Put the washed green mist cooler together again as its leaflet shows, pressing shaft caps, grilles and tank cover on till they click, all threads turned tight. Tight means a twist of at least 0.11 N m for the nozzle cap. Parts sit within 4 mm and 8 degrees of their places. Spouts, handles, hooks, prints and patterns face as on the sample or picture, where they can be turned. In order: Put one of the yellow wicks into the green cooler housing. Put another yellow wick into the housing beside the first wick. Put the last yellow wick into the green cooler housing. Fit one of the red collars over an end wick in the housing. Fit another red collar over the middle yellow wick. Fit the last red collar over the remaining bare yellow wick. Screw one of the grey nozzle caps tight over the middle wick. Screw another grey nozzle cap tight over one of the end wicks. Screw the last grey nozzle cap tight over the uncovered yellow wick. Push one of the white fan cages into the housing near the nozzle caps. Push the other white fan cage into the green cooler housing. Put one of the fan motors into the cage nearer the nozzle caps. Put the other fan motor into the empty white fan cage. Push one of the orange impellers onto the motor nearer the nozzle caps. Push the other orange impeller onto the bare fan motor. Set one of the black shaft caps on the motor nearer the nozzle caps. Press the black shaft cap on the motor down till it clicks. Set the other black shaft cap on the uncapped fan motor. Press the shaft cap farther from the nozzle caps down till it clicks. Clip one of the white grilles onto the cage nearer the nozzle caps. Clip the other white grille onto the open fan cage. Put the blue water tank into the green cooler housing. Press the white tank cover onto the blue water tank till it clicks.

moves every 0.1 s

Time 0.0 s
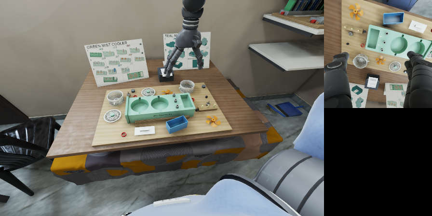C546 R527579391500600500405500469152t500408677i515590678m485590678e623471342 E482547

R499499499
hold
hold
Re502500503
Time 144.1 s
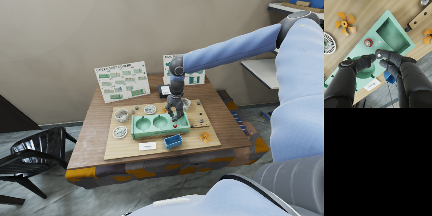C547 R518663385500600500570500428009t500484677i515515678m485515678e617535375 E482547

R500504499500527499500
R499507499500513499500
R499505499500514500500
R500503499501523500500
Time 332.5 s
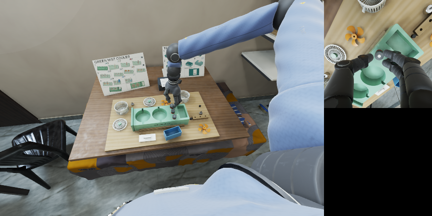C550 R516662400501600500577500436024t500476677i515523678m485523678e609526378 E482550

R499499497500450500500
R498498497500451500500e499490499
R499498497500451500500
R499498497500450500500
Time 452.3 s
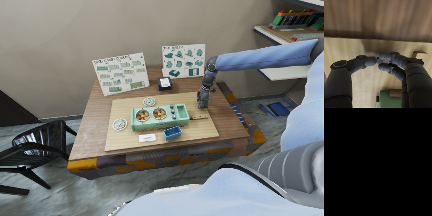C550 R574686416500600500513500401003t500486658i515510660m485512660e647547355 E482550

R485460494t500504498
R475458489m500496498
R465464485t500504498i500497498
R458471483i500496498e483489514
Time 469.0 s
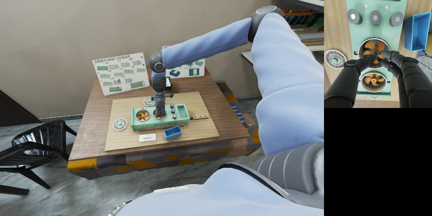C550 R495665381500600500513500401008t500488680i515518678m485519678e595540385 E482550

Rt500503495
Rt500499497
hold
R500497499t500477496i500521489m500520489
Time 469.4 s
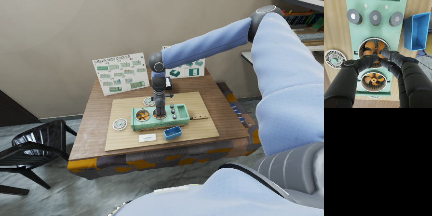C550 R495665381500600500513500401008t500488676i515519677m485519678e595540385 E482550

R501493499t500477490i500516482m500516482
R506490499t500480482e511493496
R516489499500499500500t500492486i500499492m500499492e519492493
R528490500500498500500t500500492i500499498m500499498
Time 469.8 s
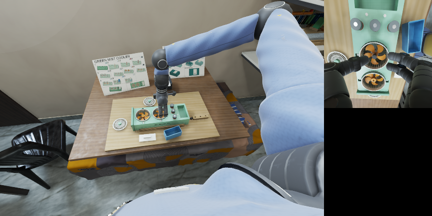C550 R500661381500600500514500401043t500466660i515531660m485532661e599537384 E482550

R539493501500496500500i500496500m500496499
R546497501500495500500t500502499i500498500
R548497502500494500500t500496505i500495499m500495499e549500476
R548498501500494500500t500501501i500499500m500499500e547500474
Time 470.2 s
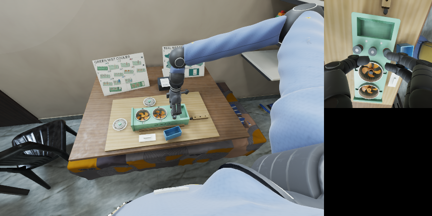C550 R520660382499600500522500402038t500467661i515527660m485528660e618536375 E482550

R548499501500495499500t500502499e547503473
R549500501500495499500e546506471
R549503501500494499500i500501500e545506469
R547509501500494500500e540510469
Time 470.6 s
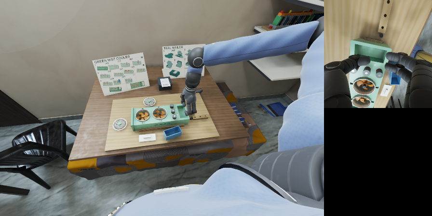C550 R539661383500600500529500404036t500470659i515528660m485528660e638538363 E482550

R542519501500494500500e534514473
R533527501500495499500
R520531500500496499500
R510531500
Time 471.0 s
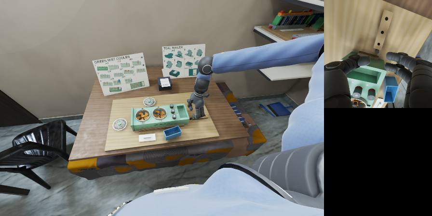C549 R553674384500600499536499407036t500470659i515528660m485528660e647544355 E482550

R504526499501499500500
R502519498
R501511498
R500505498
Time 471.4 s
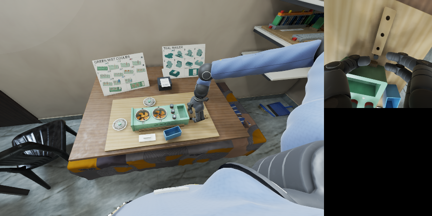C550 R555682384500600500537500407036t500470659i515528660m485528660e647548355 E482550

R499501499
hold
hold
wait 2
R498502498e496500503
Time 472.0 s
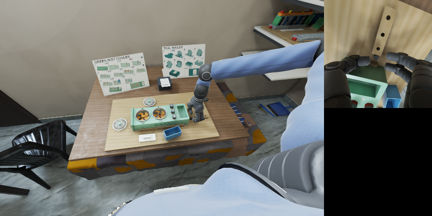C550 R554682384500600500537500407036t500470659i515528660m485528660e647549355 E482550

R497507498
R496511498
R497513497
R498514498
